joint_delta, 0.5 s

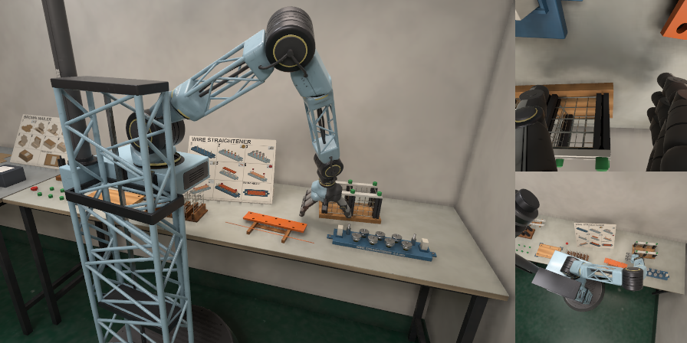R joints 92 54 37 117 -16 9 -151, 451 -487 54, 45 5 -89, -12 99 0, 152, tips 0 -92 176, 30 90 178, 0 89 178, -30 89 178. Torso joints 576. Base. Camera -694 -687 653, 85 38 -36, 41 -91 2

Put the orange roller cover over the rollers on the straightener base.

R414373428566583464642470t500517500i500480500m500480500r500480500 B500500500
